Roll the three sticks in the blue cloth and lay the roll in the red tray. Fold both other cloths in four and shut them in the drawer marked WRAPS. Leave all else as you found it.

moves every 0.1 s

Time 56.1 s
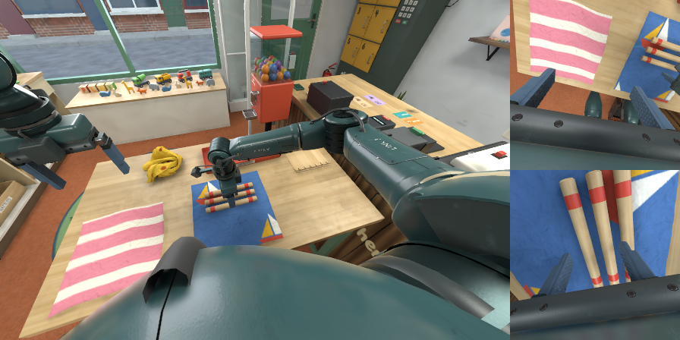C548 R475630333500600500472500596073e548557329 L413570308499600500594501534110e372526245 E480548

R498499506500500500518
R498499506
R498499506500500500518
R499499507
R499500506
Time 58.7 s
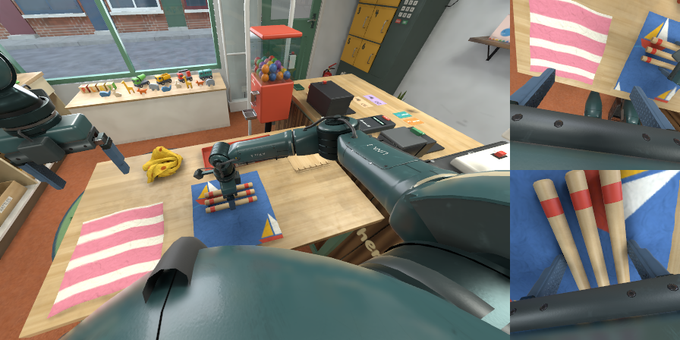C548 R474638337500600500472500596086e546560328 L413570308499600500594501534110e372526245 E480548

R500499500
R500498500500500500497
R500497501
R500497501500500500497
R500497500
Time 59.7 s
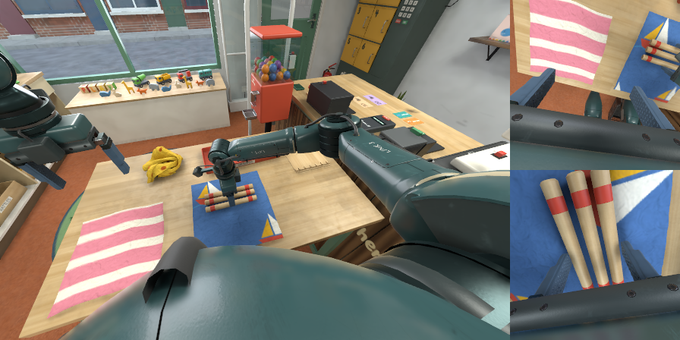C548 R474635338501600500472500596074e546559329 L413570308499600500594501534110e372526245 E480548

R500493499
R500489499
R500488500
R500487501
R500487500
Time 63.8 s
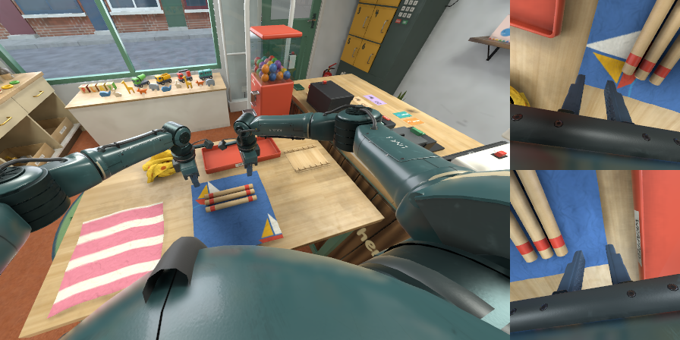C548 R490631364500600500472500596032e554556330 L444628350500600499536499407030e412555284 E480548

R501504503 L506513507501509500500
R500501501
R500500500500500500497
hold
hold
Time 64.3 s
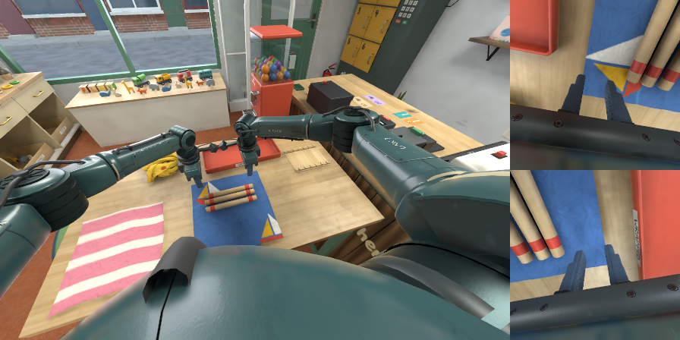C548 R491632365500600500472500596029e554556329 L445632352500600500528500404030e415557285 E480548

hold
hold
R500504500 L500505500e503500502
R500509499 L500510500e504501501
R500512498 L500512499
R500511498 L500511498
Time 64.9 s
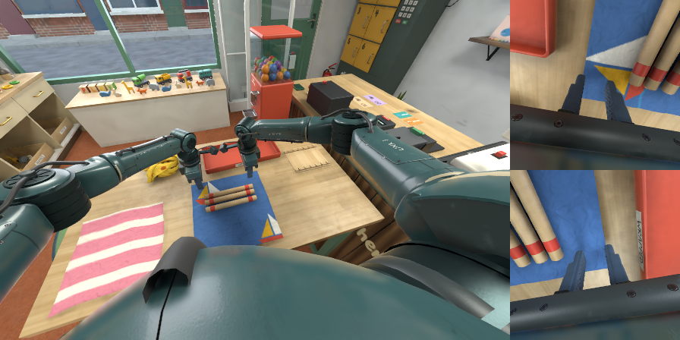C548 R491635365500600500472500596029e553558329 L445635351500600500528500404030e416558285 E480548

R500508499 L501508499
R500505500 L501504501
R500504500 L500503501
R500503500 L500503500
R500503500 L500504499
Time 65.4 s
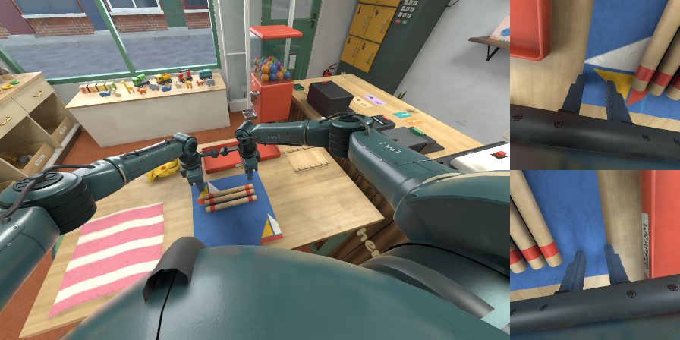C548 R491638365500600500472500596029e552559329 L445638351500600500528500404030e418560285 E480548

R500503500 L500503500
L500502500
hold
hold
R500501500 L500501500
R500502500 L500502500
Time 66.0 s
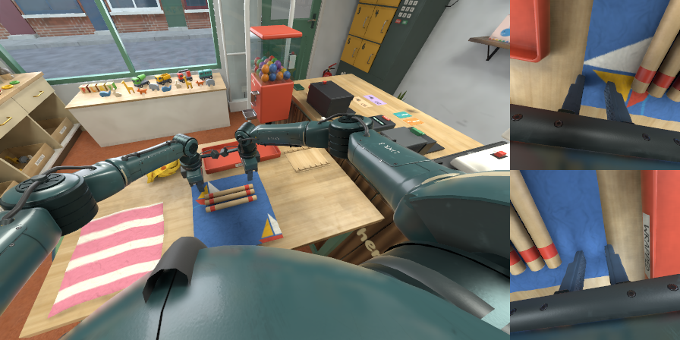C548 R491639365500600500472500596029e552560329 L445639351500600500528500404030e418560285 E480548

R500502500 L500503500
R500502500
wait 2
R501502499500500500496 L500503499500500500495
R501502498500500500490 L500503498500500500490
R501502497 L501503497
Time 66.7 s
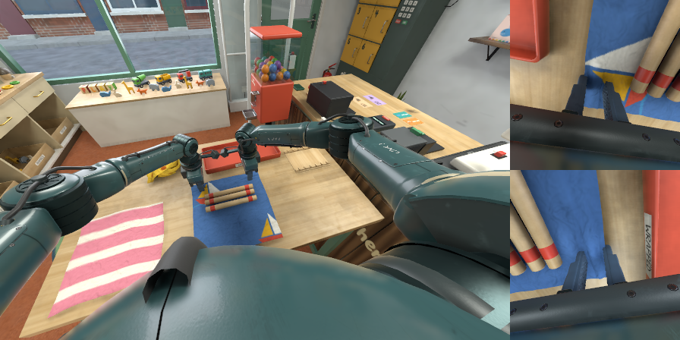C548 R491639364500600500472500596020e553560329 L445639351500600500528500404020e418560285 E480548

R501502498500500500496 L500503497499500500495
R501502497 L501503496
R502502497500500500495 L501503497500500500495
R502502497 L501503496
R501502498500500500497 L500503496499500500497
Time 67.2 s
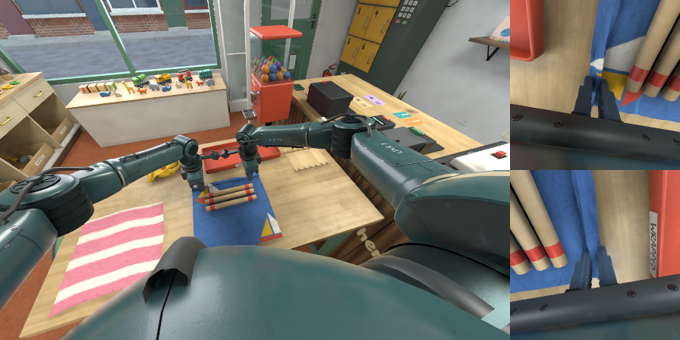C548 R491639363500600501472499596011e554560329 L446639350500600501528500404010e416560285 E480548

R501502497 L500503497
R501502497499500499495 L500503497500500500495
R501502497 L501503496
R501502497500500500500 L501502496
L500502497499500500500
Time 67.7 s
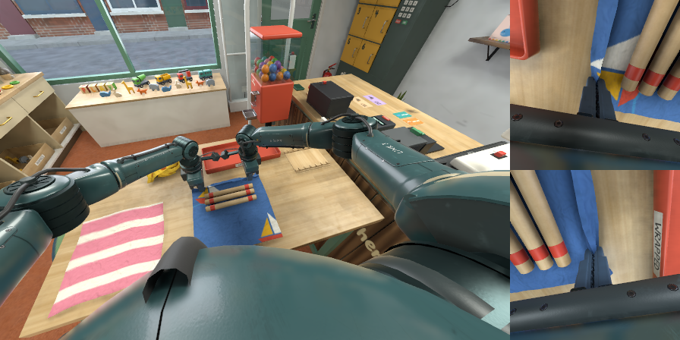C548 R492639362500600500472500596002e555560329 L446639348500600501528501404002e415560284 E480548

hold
hold
hold
hold
R501498499501500500500 L501498499501500501500
R501494498502500500500 L501494498502500501500
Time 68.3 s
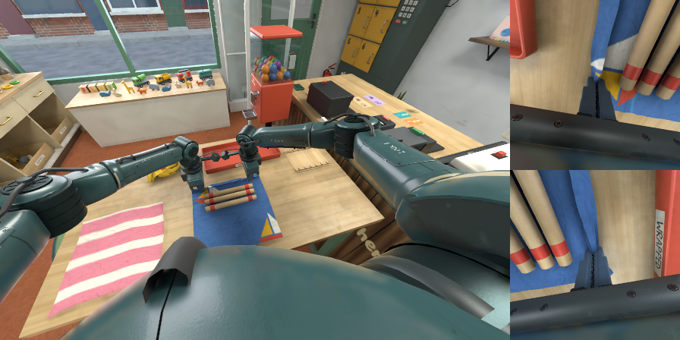C548 R492639361500600502472498596002e556559328 L447638348499600501528501404002e414560284 E480548

R500490498503500501500 L500490498503500501500
R500489498504500501500 L500489497504500501500
R501489497505500502500 L501490496505500502500
R502490495507500502500 L502490495507500502500
R502491494508500502500 L502490494508500502500
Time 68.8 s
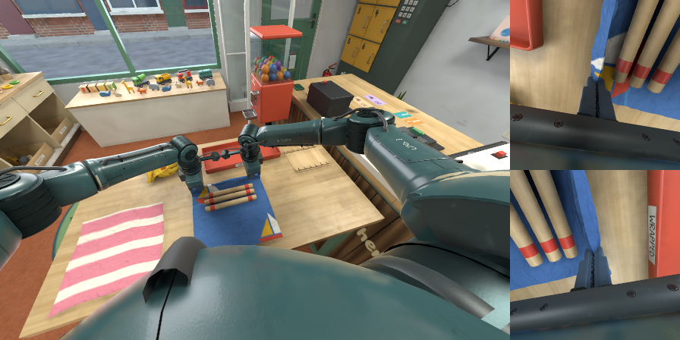C548 R492633359497599512472488595002e561556329 L447633346496599511528512405002e407556282 E480548

R502491493507500502500 L502491493507500502500
R502492493507500502500 L502493493506500502500e489492495
R502495493506500502500 L502495492506500502500e491491497
R502496492506500502500 L502496492506500502500
R503496492506500502500e509496499 L503496492506500502500
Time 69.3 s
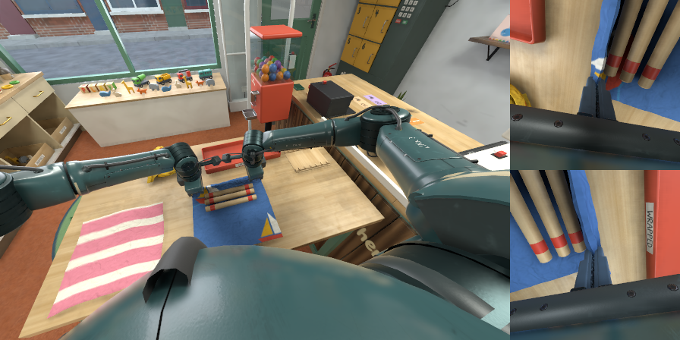C548 R494630355493597524472475593002e568554328 L448629342493597523528524407002e401552279 E480548

R502496492506500502500 L503496492506500502500
R502497492506500502500 L502496492506500501500
R502499492506500501500 L502499492506500502500
R502501492506500501500 L502501492506500502500
R503502493507500502500 L502502492506500502500
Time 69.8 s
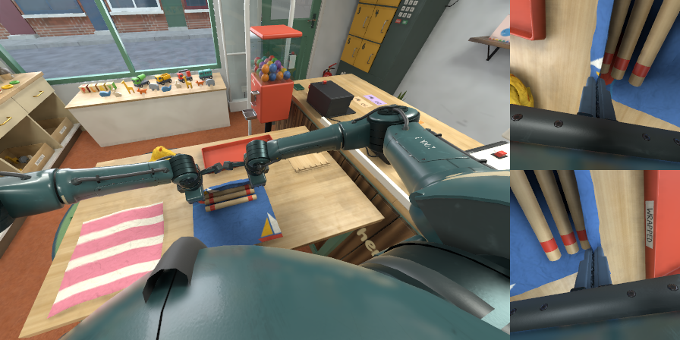C548 R495629351490593535473464589002e571554327 L449628337490593534527536411002e398551277 E480548

R503502493507500502500 L502502492506500502500
R502502492506500502500 L502502492507500502500
R502502492507500502500 L502502493507500502500
R502503492508500502500 L502503493507500503500
R502503492508500503500 L503504492508500503500
